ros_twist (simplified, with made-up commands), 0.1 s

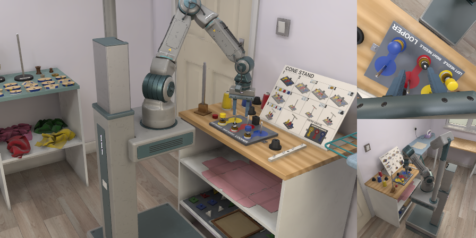R 419 -126 868, 0 1 -100, -64 77 1, 44. Base. Camera -706 -1329 1524, 50 77 -39, 84 -54 1

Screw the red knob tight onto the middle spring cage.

twist: {linear: {x: 0.014, y: 0.128, z: -0.006}, angular: {x: 0.03, y: 0.01, z: 1.16}}
gripper: {position: 0.044}
cmd_vel: {linear: {x: 0.000, y: 0.000}, angular: {z: 0.00}}
